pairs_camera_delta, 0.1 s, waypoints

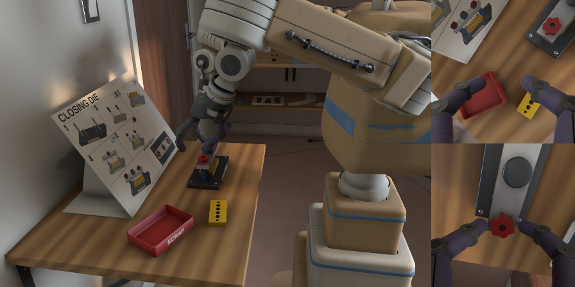R -10 -17 1050, 4 90 43, -100 4 2, 35, tips 0 -26 146, 0 26 147. L -49 8 810, -37 72 59, 85 2 52, 40, tips 0 29 146, 0 -28 147. Base. Camera 1301, -4 -90 -43

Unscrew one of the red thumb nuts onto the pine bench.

R: position x=+0 y=+0 z=+0 rotation rx=-0.1 ry=-0.2 rz=-0.1 grip=-12 thumb thumb_x=+0 thumb_y=+6 thumb_z=+0 index index_x=+0 index_y=-6 index_z=+0 | L: position x=+0 y=+0 z=+0 rotation rx=+0.1 ry=-0.2 rz=-0.2 grip=-1 index index_x=+0 index_y=+0 index_z=+0 | base forward=+1 left=+0 turn_left=+0.0
